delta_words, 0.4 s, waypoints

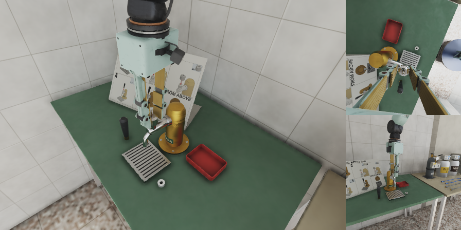R -46 364 418, 0 100 0, -59 0 -81, 44. Camera 558, 3 65 76, 100 -4 0

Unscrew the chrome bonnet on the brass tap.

R right 0 cw 38 close 1
